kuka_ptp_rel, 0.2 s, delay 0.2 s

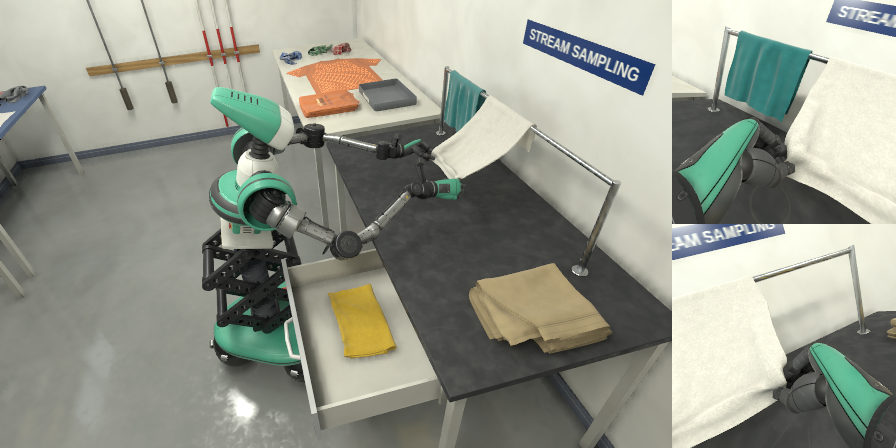R joints 68 27 -40 76 6 -38 102, 817 -160 931, 70 56 -45, 70 -66 27, 0, tips 15 36 125, 21 50 126, 4 49 126, -13 47 121, -28 49 110. L joints 93 27 -83 73 4 -44 142, 815 69 931, 71 -55 -45, -69 -67 -27, 0, tips 16 -38 125, 21 -54 126, 2 -51 126, -13 -47 122, -27 -49 110. Torso joints 142. Base. Camera 84 -1361 1830, 15 77 -62, 97 -25 -7

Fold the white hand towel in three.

R: PTP_REL {A1 -0.03, A2 0.06, A3 0.03, A4 0.16, A5 -0.01, A6 -0.08, A7 0.02}
L: PTP_REL {A1 0.02, A2 0.08, A3 0.01, A4 0.17, A5 0.00, A6 -0.09, A7 0.00}
SET_base({forward -39.9, left 0.0, turn_left 0.00})
